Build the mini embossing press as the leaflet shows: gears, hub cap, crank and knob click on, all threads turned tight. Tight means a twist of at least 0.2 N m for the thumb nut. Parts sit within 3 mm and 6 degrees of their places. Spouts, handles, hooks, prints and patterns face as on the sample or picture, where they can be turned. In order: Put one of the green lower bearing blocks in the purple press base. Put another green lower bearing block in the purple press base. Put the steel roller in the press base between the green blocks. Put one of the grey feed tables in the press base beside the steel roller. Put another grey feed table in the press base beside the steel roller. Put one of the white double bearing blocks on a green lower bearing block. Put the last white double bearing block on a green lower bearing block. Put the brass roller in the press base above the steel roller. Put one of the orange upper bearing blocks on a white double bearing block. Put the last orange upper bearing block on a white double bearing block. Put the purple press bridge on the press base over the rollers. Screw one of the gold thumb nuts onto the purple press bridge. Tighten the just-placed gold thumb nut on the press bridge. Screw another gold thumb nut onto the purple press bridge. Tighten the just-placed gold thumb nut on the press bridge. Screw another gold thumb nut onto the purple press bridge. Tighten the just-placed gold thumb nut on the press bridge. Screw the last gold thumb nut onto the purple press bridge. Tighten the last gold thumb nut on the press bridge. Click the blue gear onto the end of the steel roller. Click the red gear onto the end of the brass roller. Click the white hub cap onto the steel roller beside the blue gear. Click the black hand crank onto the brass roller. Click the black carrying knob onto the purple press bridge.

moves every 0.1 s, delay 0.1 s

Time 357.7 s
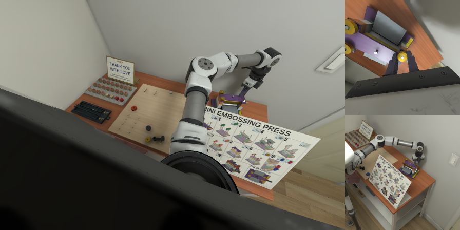C556 R608627380501600502584498554024e526563340 E522556

R500500499500557501500
R500500499500558501500
R500500499500558502500
R500500499500558502500
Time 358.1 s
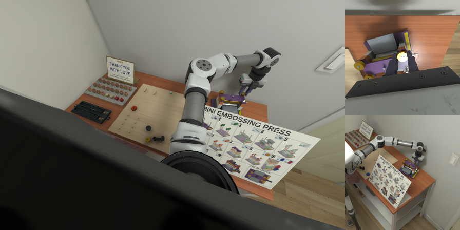C556 R608627380501600502597499476024e526564340 E522556

R500500499500558501500
R500500499500558501500
R500500499500557501500
R500500499501557501500
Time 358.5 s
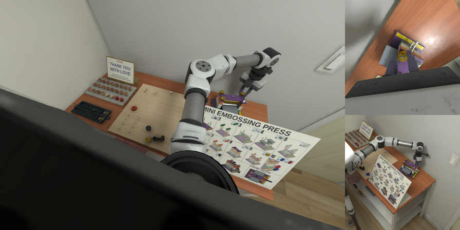C556 R608628380501600501549500413024e526565340 E522556

R500500499501558501500
R500500499501558501500
R500500499501557501500
R500500499501553501500
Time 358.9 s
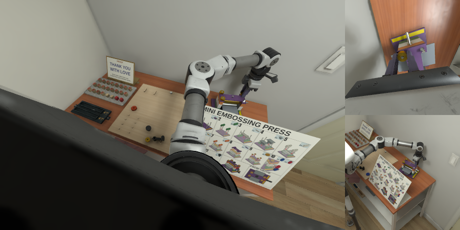C556 R608628380501600501470501405024e526566341 E522556

R500500499501546501500
R500500499500541501500
R500500499500539501500
R500500499500539501500
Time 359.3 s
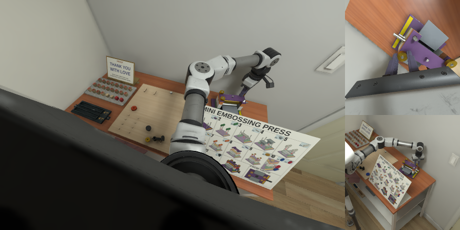C556 R608628380501600502418502442024e526567341 E522556

R500500499500539501500
R500500499500538501500
R500500500500537500500
R500500500500529500500
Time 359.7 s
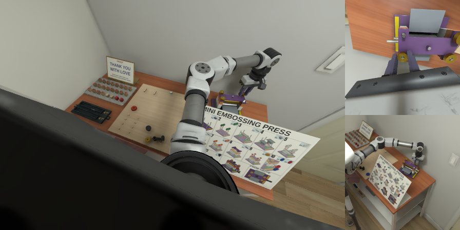C556 R608628380500600502400500491026e526567341 E522556

R500500501500516500500
hold
R500500500500502500500
hold
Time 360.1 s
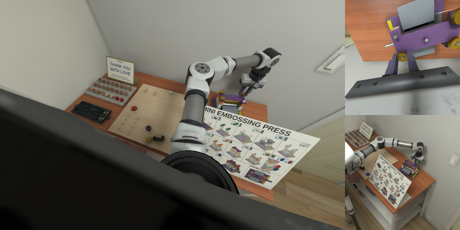C556 R608628380501600502402500518024e526567341 E522556

hold
R500500500500501500511
hold
hold
hold
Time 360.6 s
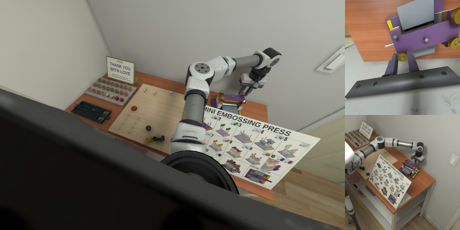C556 R608628380501600502402500519032e526567341 E522556

hold
hold
R500494500
R500487500
R500479500
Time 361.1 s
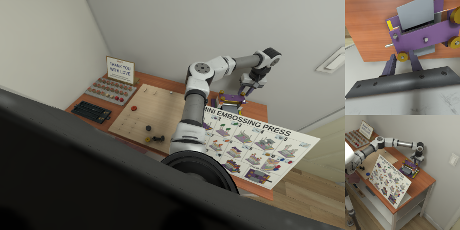C556 R608627380501600502402500519035e526567341 E522556

R500475500
R501478500
R500485500
R500492500
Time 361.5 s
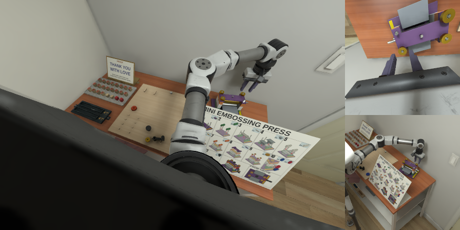C556 R608618380501600502402500519035e526563340 E522556

hold
hold
hold
B500499501
B499495502
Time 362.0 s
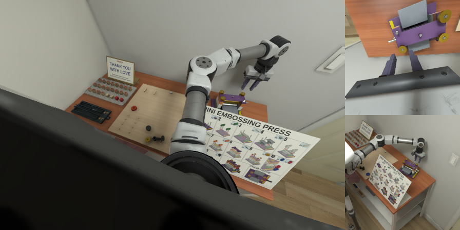C556 R608616380501600502402500519035e526562340 E522556

B499489505
B498483507
B498478510
B497473512
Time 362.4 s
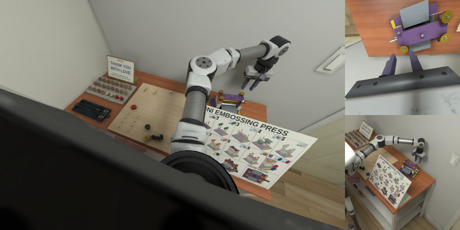C556 R608616380501600502402500519035e526562340 E522556

B497468514
B496464516
B496461517
B496459518
